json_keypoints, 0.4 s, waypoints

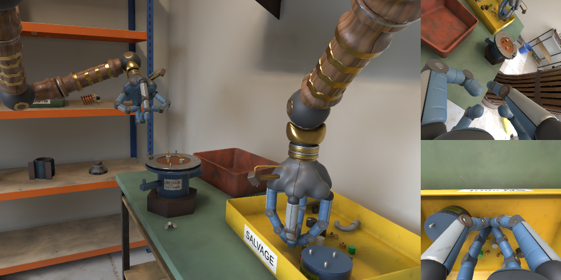R 551 -342 44, -1 0 -100, 87 50 0, 9, tips 0 -14 178, 13 -1 176, 0 14 177, -13 0 176. L 499 289 219, -11 -76 -65, -10 -64 76, 14, tips 0 0 178, 34 0 132, 0 -34 132, -34 0 132. Base. Camera 16 -762 401, 57 79 -22, 82 -58 4
{"right": {"points": [552.1, -342.7, 164.4, 538.9, -349.2, 44.4, 563.7, -335.1, 44.3], "thumb": [0.0, -14.0, 177.9], "index": [12.5, -0.7, 176.0], "middle": [0.0, 14.2, 177.2], "ring": [-13.0, -0.2, 176.2]}, "left": {"points": [511.4, 380.0, 297.0, 497.0, 278.4, 232.5, 500.3, 300.4, 206.2], "thumb": [0.0, 0.0, 178.5], "index": [34.1, -0.2, 132.3], "middle": [0.0, -34.1, 131.8], "ring": [-34.0, -0.1, 132.3]}, "base": [0.0, 0.0, 0.000]}

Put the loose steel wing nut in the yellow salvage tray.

{"right": {"points": [551.0, -341.3, 142.8, 542.4, -346.3, 22.8, 559.7, -336.3, 22.8], "thumb": [0.0, -10.0, 175.9], "index": [7.6, 2.5, 173.2], "middle": [3.0, 12.1, 176.2], "ring": [-9.0, -4.2, 174.2]}, "left": {"points": [511.4, 380.4, 296.8, 497.0, 278.9, 232.2, 500.2, 300.6, 206.3], "thumb": [0.0, -0.8, 178.4], "index": [34.2, -0.2, 132.3], "middle": [0.1, -34.0, 131.6], "ring": [-33.9, -0.3, 132.6]}}
